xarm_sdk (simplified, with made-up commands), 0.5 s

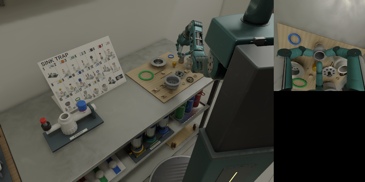R 669 -63 69, 0 0 -100, -94 -35 0, 36, tips 0 -27 136, 23 13 136, -23 13 136. Base. Camera -426 358 783, 73 -7 -68, -11 -99 -2
arm.set_servo_cartesian([668.8, -63.3, 69.2, -179.7, 0.0, -69.4])
arm.set_gripper_position(210)
arm.move_thumb(0.0, -26.7, 136.4)
arm.move_index(22.6, 13.1, 136.3)
arm.move_middle(-23.1, 13.3, 136.4)
base.move(0.0, 0.0, 0.0)

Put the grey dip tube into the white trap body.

arm.set_servo_cartesian([669.0, -63.3, 67.2, -179.7, 0.0, -69.4])
arm.set_gripper_position(161)
arm.move_thumb(0.0, -20.7, 136.4)
arm.move_index(18.6, 11.1, 136.3)
arm.move_middle(-19.1, 11.3, 136.4)
